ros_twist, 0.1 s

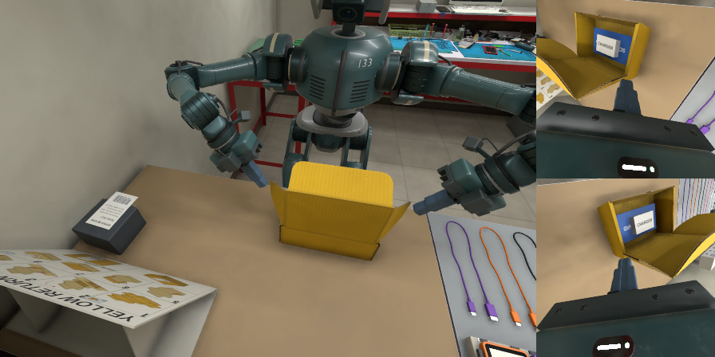R 507 -142 181, 0 57 -82, 0 82 57, 0. L 502 210 179, 0 -57 -82, -1 82 -57, 0. Base. Camera 901 -9 606, -68 -20 -71, -26 97 -2

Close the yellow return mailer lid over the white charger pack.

right_twist: {linear: {x: 0.117, y: 0.092, z: 0.039}, angular: {x: -0.04, y: 0.08, z: -0.01}}
right_gripper: {position: 0.000}
left_twist: {linear: {x: 0.119, y: -0.093, z: 0.045}, angular: {x: -0.02, y: 0.09, z: 0.00}}
left_gripper: {position: 0.000}
cmd_vel: {linear: {x: 0.000, y: 0.000}, angular: {z: 0.00}}
